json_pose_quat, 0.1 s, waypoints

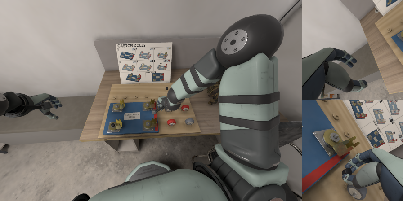R 462 -156 57, 0 0 -100, 100 0 0, 11, tips 13 27 104, 20 50 105, 6 50 105, -8 34 51. L 417 302 250, 0 0 -100, -98 -18 0, 45, tips 12 -10 105, 19 -68 105, 5 -68 106, -8 -34 55. Base. Camera 127 -16 593, 60 -14 -79, -22 -97 0
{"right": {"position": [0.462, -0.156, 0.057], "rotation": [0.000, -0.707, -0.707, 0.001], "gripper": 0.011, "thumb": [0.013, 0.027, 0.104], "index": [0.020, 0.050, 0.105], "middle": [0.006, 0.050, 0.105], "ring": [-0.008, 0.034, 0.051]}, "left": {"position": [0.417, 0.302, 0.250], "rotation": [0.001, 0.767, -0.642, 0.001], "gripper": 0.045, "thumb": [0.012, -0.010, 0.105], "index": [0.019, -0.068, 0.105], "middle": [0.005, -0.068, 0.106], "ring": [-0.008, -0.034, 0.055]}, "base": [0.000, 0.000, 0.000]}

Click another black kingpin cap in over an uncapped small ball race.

{"right": {"position": [0.466, -0.137, 0.127], "rotation": [0.000, -0.661, -0.751, 0.001], "gripper": 0.000, "thumb": [0.014, 0.037, 0.101], "index": [0.019, 0.044, 0.103], "middle": [0.005, 0.046, 0.103], "ring": [-0.008, 0.034, 0.049]}, "left": {"position": [0.417, 0.302, 0.251], "rotation": [0.000, 0.769, -0.639, 0.001], "index": [0.019, -0.069, 0.105]}, "base": [0.000, 0.000, -0.001]}
